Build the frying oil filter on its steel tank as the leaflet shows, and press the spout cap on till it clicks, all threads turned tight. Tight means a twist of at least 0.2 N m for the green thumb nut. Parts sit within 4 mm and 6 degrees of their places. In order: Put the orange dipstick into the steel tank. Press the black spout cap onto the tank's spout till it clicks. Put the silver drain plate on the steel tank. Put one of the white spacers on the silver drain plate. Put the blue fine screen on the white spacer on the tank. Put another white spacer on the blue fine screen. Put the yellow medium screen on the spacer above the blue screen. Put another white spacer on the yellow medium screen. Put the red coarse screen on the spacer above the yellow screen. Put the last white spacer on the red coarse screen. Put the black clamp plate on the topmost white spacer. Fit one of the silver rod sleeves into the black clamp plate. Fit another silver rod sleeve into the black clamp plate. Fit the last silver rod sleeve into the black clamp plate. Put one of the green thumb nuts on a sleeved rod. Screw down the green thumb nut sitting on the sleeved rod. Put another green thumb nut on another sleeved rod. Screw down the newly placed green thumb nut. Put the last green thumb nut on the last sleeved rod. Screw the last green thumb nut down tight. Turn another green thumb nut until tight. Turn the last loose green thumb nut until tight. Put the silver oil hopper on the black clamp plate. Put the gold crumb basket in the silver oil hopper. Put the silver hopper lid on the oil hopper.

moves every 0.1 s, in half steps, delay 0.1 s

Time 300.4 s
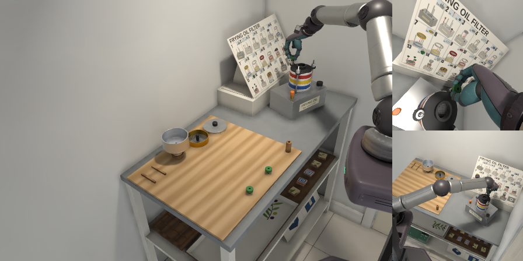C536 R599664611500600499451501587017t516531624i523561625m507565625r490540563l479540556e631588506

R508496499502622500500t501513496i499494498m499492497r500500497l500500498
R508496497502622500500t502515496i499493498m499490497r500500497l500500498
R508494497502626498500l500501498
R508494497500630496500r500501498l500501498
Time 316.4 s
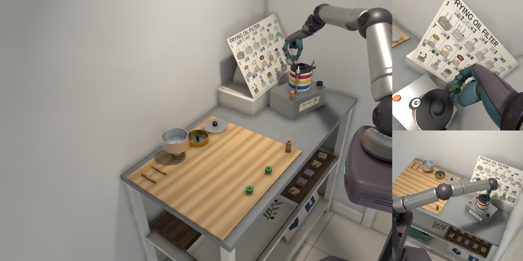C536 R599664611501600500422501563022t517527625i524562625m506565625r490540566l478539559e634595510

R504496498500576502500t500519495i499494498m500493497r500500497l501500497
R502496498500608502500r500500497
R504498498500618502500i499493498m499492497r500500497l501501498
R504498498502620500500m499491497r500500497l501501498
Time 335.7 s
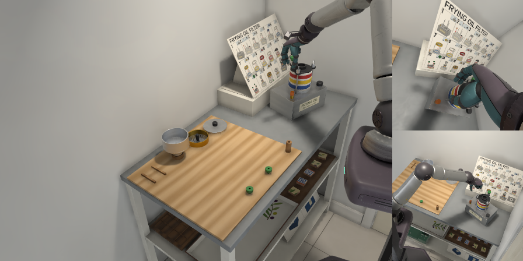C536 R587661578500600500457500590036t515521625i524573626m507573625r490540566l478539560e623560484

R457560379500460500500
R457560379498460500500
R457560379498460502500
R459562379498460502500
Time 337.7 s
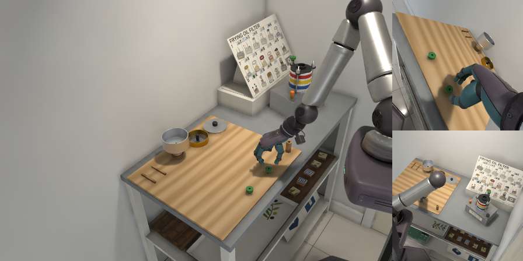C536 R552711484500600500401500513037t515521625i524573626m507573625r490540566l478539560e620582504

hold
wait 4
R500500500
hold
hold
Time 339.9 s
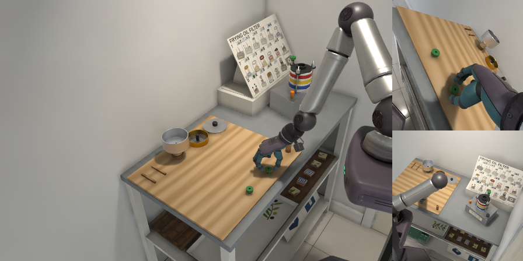C536 R551718483501600500401501512037t515521625i524573626m507573625r490540566l478539560e617591508

Re500508504
hold
Rt500506500i500494500m500495500
hold
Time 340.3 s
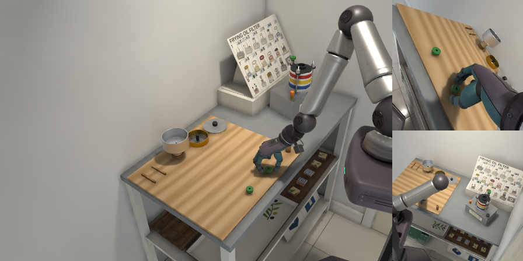C536 R551719484500600500401500512037t515521625i524573626m507573625r490540566l478539560e617592509

Rt500506500i500494500m500495500
Rt500505500i500494500m500495500
Rt500505500i500494500m500495500
Rt500505500i500494500m500495500
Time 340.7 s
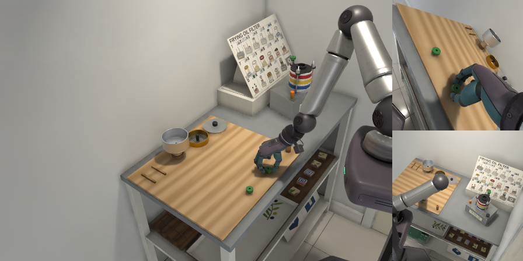C536 R551719484500600500401500512023t515528625i524565626m506567625r490540566l478539560e617592509

Rt500504499i500497499m500499499
Rt501511497i499495498m500497498r500500498l501501498
Rt502517494i498493497m499494497r500500497
Rt502518494i498492497m499492497r500500497l501501497
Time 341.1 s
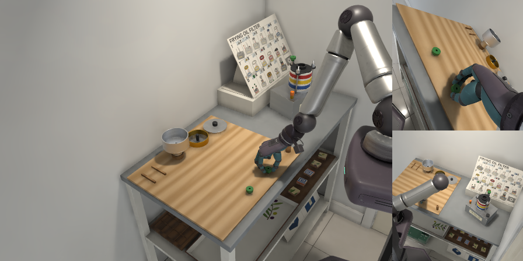C536 R551719484500600500401500512019t515530625i524562626m507565625r490540565l479539559e617592509

R502498498i499490497m499491497r500500497
R502494498m500491497r500500497l500500498
R502488498r500500497l500500498
R502480498r500500497l500500498
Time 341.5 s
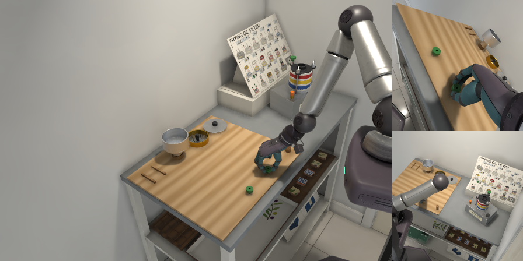C536 R551719483500600500401500512017t515531624i524562625m506565625r490540562l479540556e617592509

R502476498
R500470498i498491497r500501497l500501498
R500466498
R500474498
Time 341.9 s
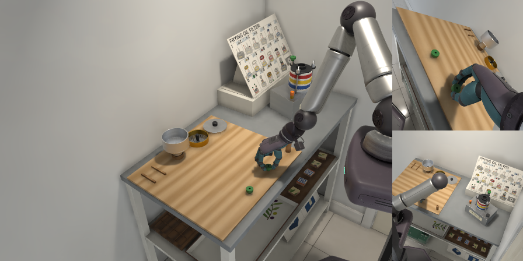C536 R551714483500600500401500512017t515531624i524562625m506565625r490540558l478540553e618586506

R502484500r500501499l500501498
hold
R502498500
Rr500501499
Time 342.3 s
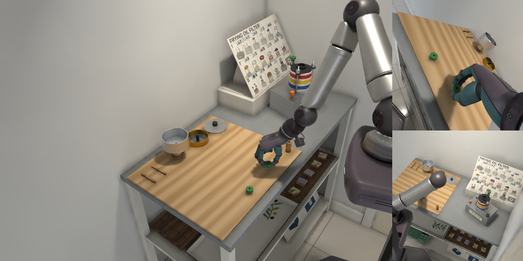C536 R551712483500600500401500512017t515531624i524562625m506565625r490541557l478542551e619584505

hold
R507488508
R516466523500502502500
R530446548500506502500
R544436571500512500500
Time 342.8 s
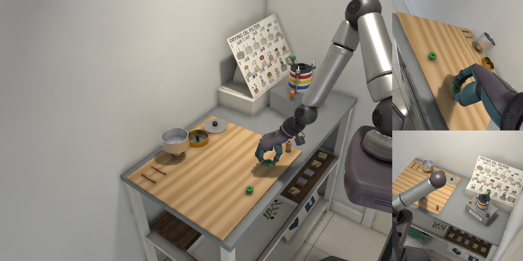C536 R552710485500600500401500513017t515531624i524562625m506565625r490542556l478542551e621583504

R555436588500520500500
R560438598500530500500
R562442602500536500500
R562444604500538500500
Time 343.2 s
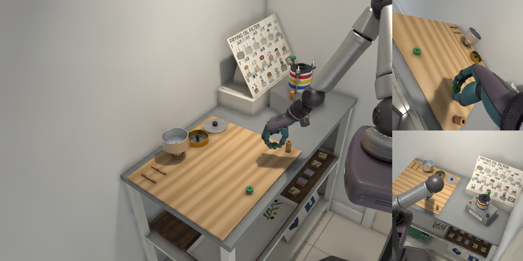C536 R560699499500600500403500523017t515531624i524562625m506564625r490542556l478542551e636573496

R562444604500540500500
R562444604500540500500
R562444604500540500500
R562446604500540500500
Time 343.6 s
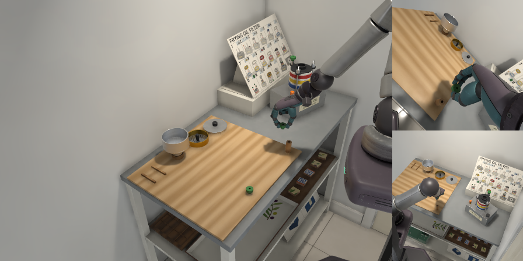C536 R571689517500600500411500545017t515531624i524562625m506564625r490542556l478542551e645566487

R562446605500540500500
R562446604500540500500
R562444604500540500500
R562444604502540500500
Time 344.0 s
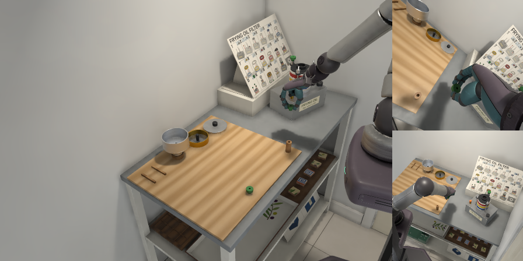C536 R583679537499600499426500567017t515531624i524562625m506564625r490542556l478542551e646560479

R562444604502542500500
R562444604502542498500
R560444604500540498500
R560444604500540500500
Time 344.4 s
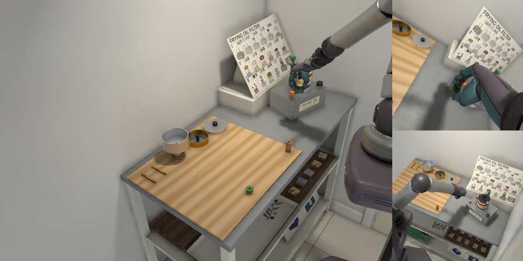C536 R594670556500600500445500583017t515531624i524562625m506564625r490542556l478542551e639557477

R562444604500540500500
R562444604502540500500
R562444604502540498500
R562446604502540498500
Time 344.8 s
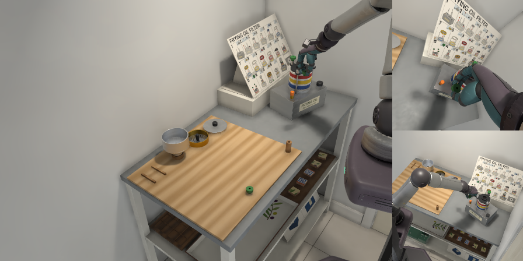C536 R604662572499600499463500593017t515531624i524562625m506564625r490542556l478542551e634557478

R562452604502536498500
R562464605502530500500
R557488592500522500500
R543516569
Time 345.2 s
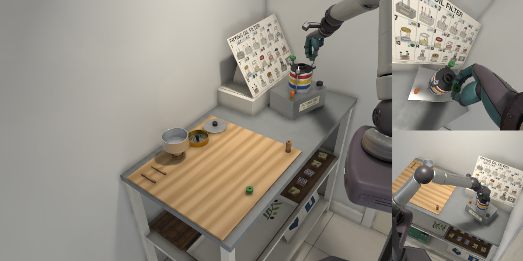C536 R616653592500600500486500599017t515531624i524562625m506564625r490542556l478542551e627563488

R527528540
R513522517502502500500
hold
hold
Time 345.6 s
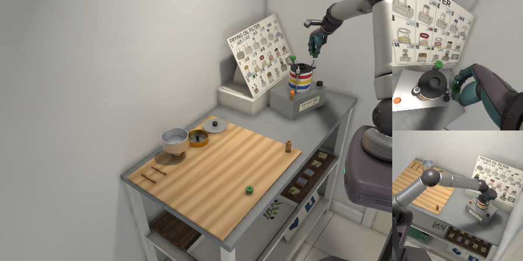C536 R620657600499600499490501599017t515531624i524562625m506564625r490542556l478542551e628568492

hold
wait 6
R500496496
hold
hold
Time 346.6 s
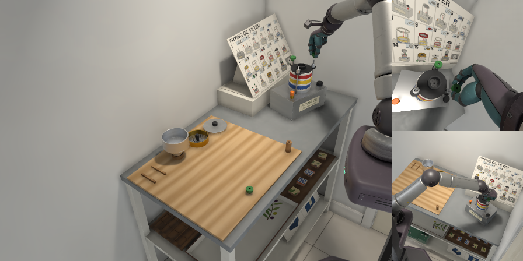C536 R620657600500600500490500600017t515531624i524562625m506564625r490542556l478542551e628568492

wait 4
R502500498
R500502500
R500506500
R500512498
R502514498
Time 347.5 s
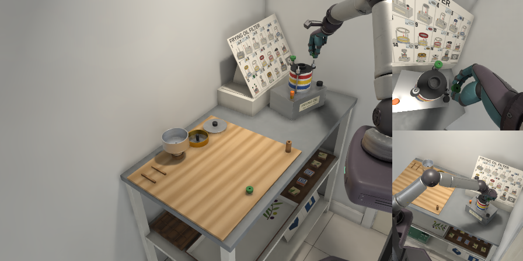C536 R620657600499600500490500600017t515531624i524562625m506564625r490542556l478542551e628568493

R502514496
R502510498
R500508496
Rt501517495i498490497r499501500
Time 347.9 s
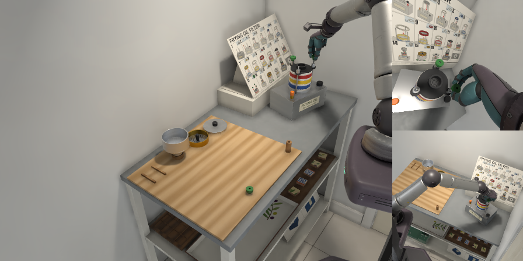C536 R620660600500600500490500600017t515531624i524562625m506564625r490542556l478542551e628569493

R500502496
hold
hold
hold
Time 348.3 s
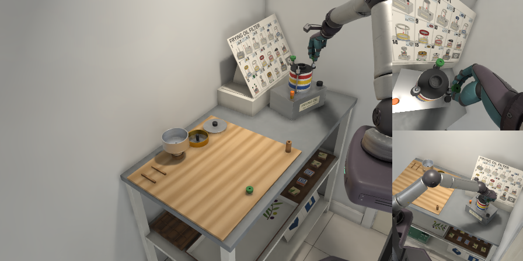C536 R620661600500600500490500600017t515530624i524562625m506564625r490543556l478542551e628569494

R502502498
R502508498
R502512498
R500512498
hold
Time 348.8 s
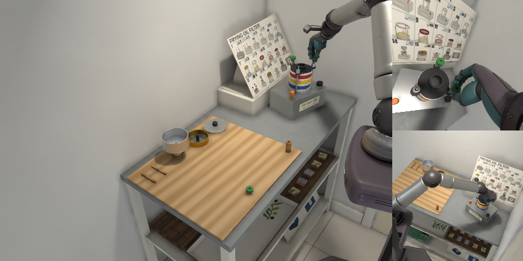C536 R620662600500600500490500600017t515530624i524562625m506564625r490543556l478542551e628570494

R500502496
hold
hold
R502498498500506498500
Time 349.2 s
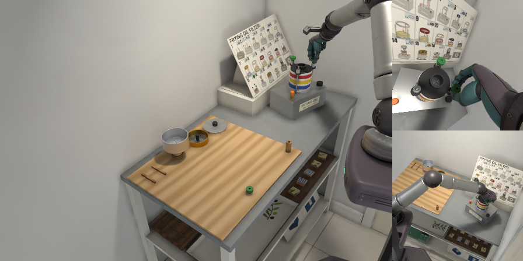C536 R620663600500600500490500600017t515530624i524562625m506564625r490543556l478542551e628570494

R504498498500518498500
R504500498500546500500
R504500496500578500500
R504498496500600500500
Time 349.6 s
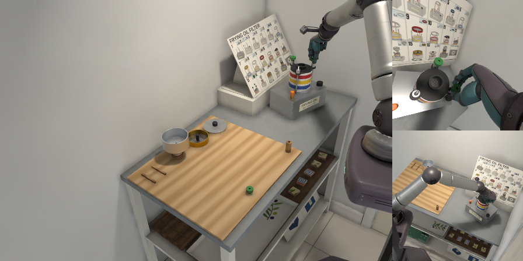C536 R620663600499600500506500600017t515530624i524562625m506564625r490543556l478542551e622570494

R504498498500610498500
R504496496500614498500
R504494496500616498500
R504496496500616496500
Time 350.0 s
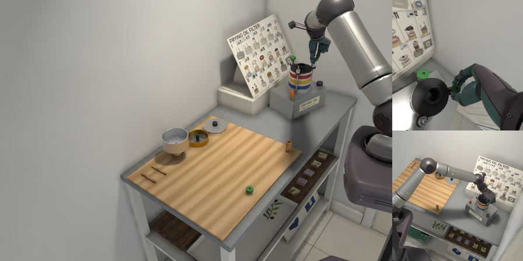C536 R620663600498600500571501570017t515530624i524562626m506564625r490543556l478542551e590581496

R504496496500614496500
R504496496500604498500
R504496494500590498500
R504496494500578500500t501515495i498492497m500493497
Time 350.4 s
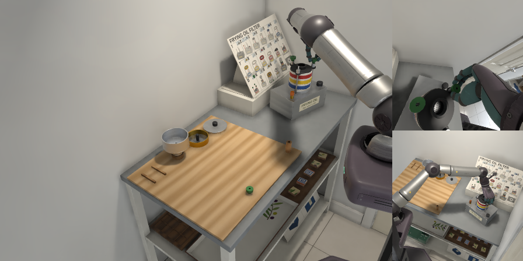C536 R620663601500600500599500515017t515530625i524561625m506564625r490543556l478542551e589599505

R504496494500556500500t501507498i499497499m500497499
Rt500499500i500501500m500501500
R502496494498494500500t500498500i500503500m500503500
R502496494498462502500t500496500i500505500m500505500
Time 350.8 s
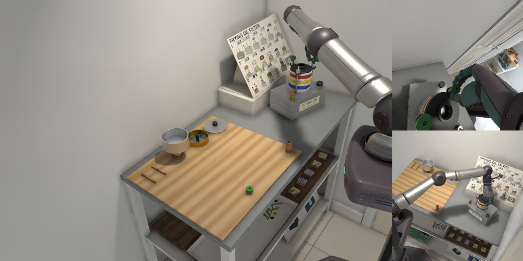C536 R621663600501600501600500491021t515527625i524562626m507565625r490543556l478542551e595608511

R500496496500442502500t500495500i500508500m500505500r500498503l500499503
R500496496500432500500t500496499i500506500r501497504
R500498496500412500500t500499500i500503500r501497504l501498506
R502500498500388500500r500499505
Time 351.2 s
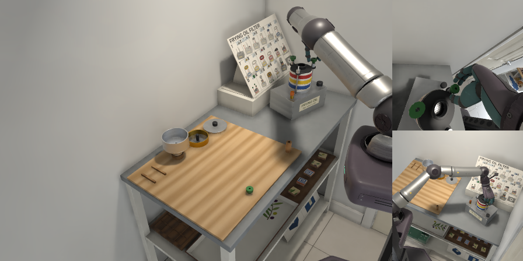C536 R621663600500600500597500524032t515523624i524570625m507570625r490540560l478541554e588598504

R502500496500368500500r500500504l500500503
R500500494502362500500r500501503l500500502
R498498496502366500500r500500502l500500502
R498496496504376502500r500500502
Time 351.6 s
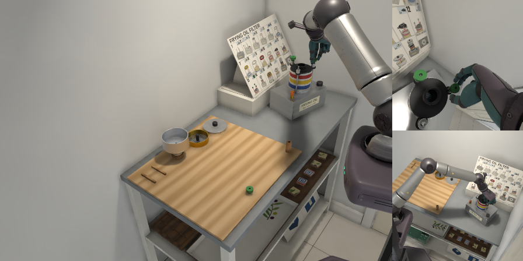C536 R621664600500600498546502589032t515523625i524570625m507570625r490540564l478539559e599575495

R498494498504382502500
R498492500504386502500
R498488500504386502500
R498486502502380504500
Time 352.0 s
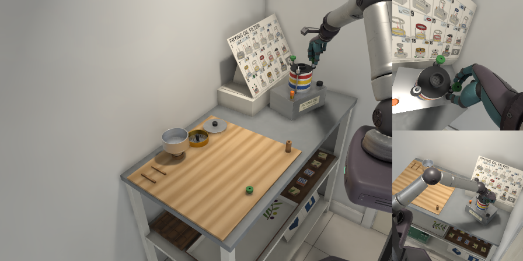C536 R620665599501600498488502599032t515523625i524570625m507570625r490540566l478540559e622570495

R502486502502370506500t500505500i500496500m500497500
R504488502502370506500t500506500i500495500m500495500
R506490502502376506500t500506500i500495500
R506494498502398504500t500503500i500494500m500495500
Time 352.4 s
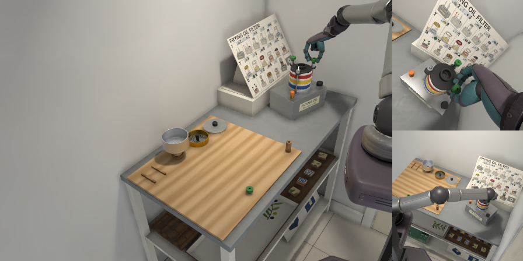C536 R620663600502600499418502558023t516527625i524565626m507566625r490540566l478540559e650588502

R506496498502438504500t499501499m500495500
R504496498500488502500t498505498i500499499m500500499
R502496498500542502500t499512496i499497498m499498498r500501498l501500499
R504496498500584500500t499517495i499495498m499495498r500500497l501500497
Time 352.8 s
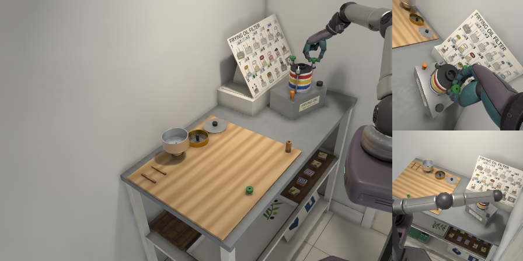C536 R620663600501600500408501538020t517528624i524562625m507564625r490540566l478540559e649597506

R502496498502612500500t499513497i499496499m500496499
R502498498502628500500r500500497l501500497
R502498498502628500500i499495499m500494498r500500497
R502498498502620500500t502513496m500493497r500500497l500500498
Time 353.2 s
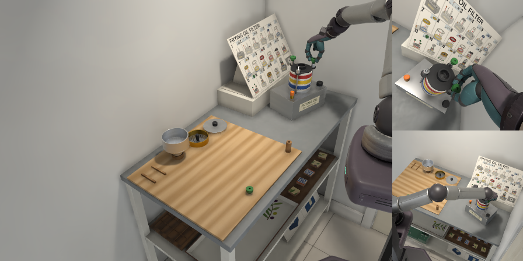C536 R620663600500600499450501586018t515530624i524562625m506565625r490540562l479540556e646580498

R504498498502614500500t502514496i499493498m499492497r500500497l500500498
R504498498502612498500t503515496m499491497l500500498
R504496498502612498500r500501498l500501498
R506496498500620498500r499501498l500501498
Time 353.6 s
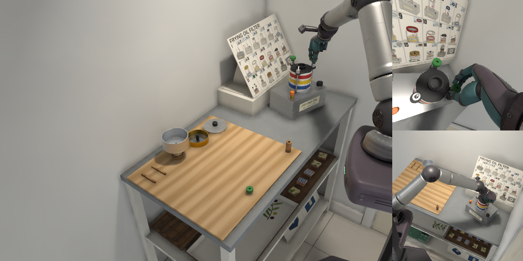C536 R620663600499600499516501599017t517531624i524563625m506564625r491540559l479540553e618570494

R504496498500628496500
R504494498500636496500t499515495i498492497m500493497r499501499l500501499
R502494496500636494500
R502496496500620496500
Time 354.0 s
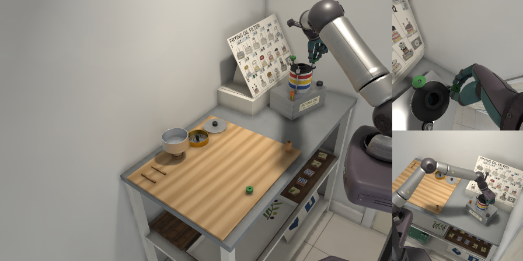C536 R620663600498600500585501552017t518530624i524562625m506563624r490541557l478541551e587588498

R502496494500598496500i499493498r500502499
R504496494500582498500
R504496494500570500500t499512497i499496499m500496499r500501500
R504496494498548500500t500503499i499499499m500499499r500499500
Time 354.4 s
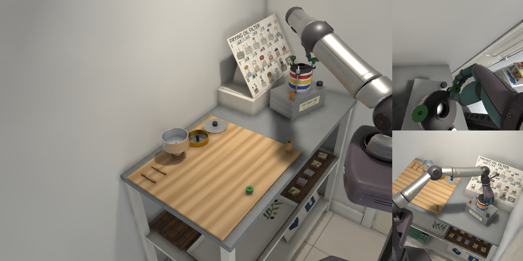C536 R620663601500600501600500506017t517530624i524562625m506563624r490543556l478542551e589601506

R503496492498526500500t500499500i500501500m500501500
Rt501497500i500503500m500503500r500499500
Rt501496500i500505500m500505500
Rm500503500
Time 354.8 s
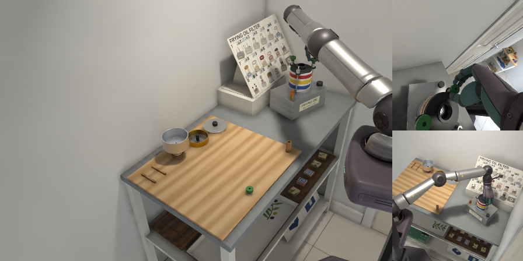C536 R621663600501600500599499489025t518526625i524565625m506567625r490542556l478542551e596609511

hold
Rt499499499i500502500m500501500r500499502l500500502
Rt498499500r500499506l500499503
R500498498500486502500t498500500i500502501l501497504
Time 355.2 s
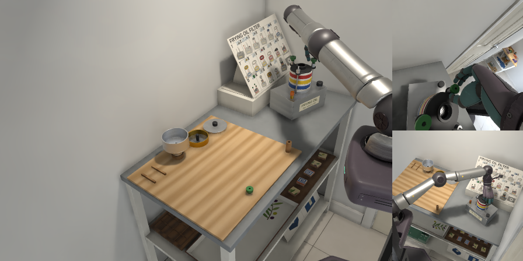C536 R621663600500600500599500490029t517524624i524568625m506568625r490541558l478541552e596610511

R500498498500462500500t498500500m500501501l501498505
R500496496500442500500r500500502l500500503
R500496494500430500500r500500502l500500503
R502498496502412500500r500500502
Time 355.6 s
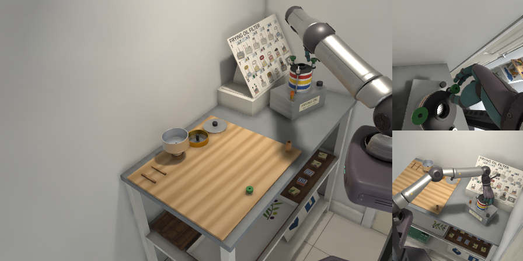C536 R620663600500600499598500517031t515524624i524570626m506570626r490540563l478539558e588599505

R502498496502390500500r500500502
R502498496502372500500r500500502l500500501
R502500494500364500500
R502500496502366500500
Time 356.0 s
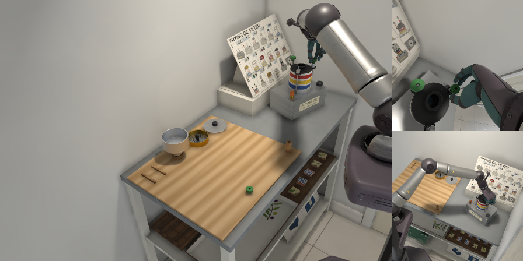C536 R621663600499600499572501570031t515524624i524570626m506570626r490540566l478539559e588585497

R500498496502374500500
R498494498504382502500
R498492498504386502500
R500490500504388502500
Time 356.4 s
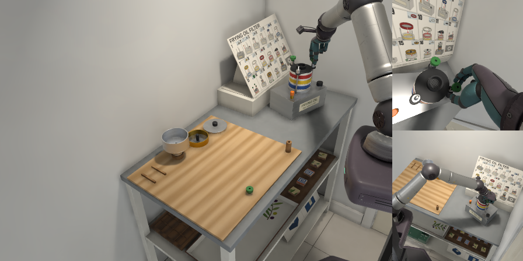C536 R620665600500600497506503600031t515524624i524570626m506570626r490540566l478539560e613571495

R500488500504380504500
R502488500502372504500t500502500i500497500m500497500
R506488500502370506500t500505500i500494500m500494500
R506490500502376504500i500494500
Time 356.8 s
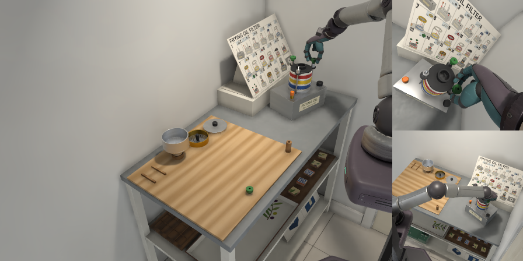C536 R619664600502600499439502579028t515525624i524568626m506568626r490540566l478539560e643578498

R506496498502394504500t500504500i500494500m500494500
R506498498500434504500t499503499i500499499m500499499
R504500498500482502500t500510497i499497498m500497497r500500498l501500498
R502498496498538502500t500514496i499494498m500495497r500500497
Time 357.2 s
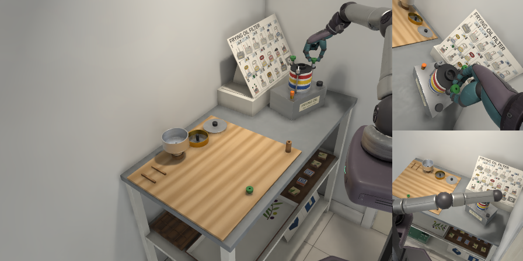C536 R620663600500600500406500535021t516528624i524564625m506564625r490540566l478539559e649596506

R502496496500580500500t500510498i499495499m500496499r500500497l501501497
R500498496500610500500i499494499m500495499r500500497
R502500496500626500500t502511497i499494498m500494498r500500497l501500498
R502500496502628500500t502513496i499493497m500493497r500500497l500500498
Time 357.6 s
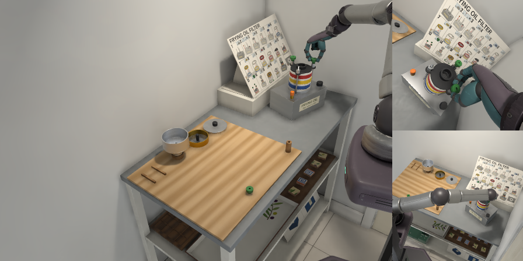C536 R620663600500600499440501580019t514529624i523563625m506564625r490540562l479540556e646580498

R502500496502622500500t503515496i499493498r500500497l500500498
R504500496502616500500m500492497l500500498
R504498496502612498500i499492498r500501497l500501498
R504498496500612498500t503513496l500501498
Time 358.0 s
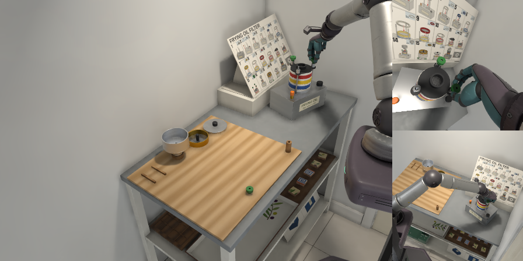C536 R620663600499600499506501600018t516530624i524564625m507564625r490540558l479540553e619570494

R502498498500620498500
R502496498500628496500e333588513
R502496498500636496500t500513496i498491497r499501499l500501499
R500496496500638494500
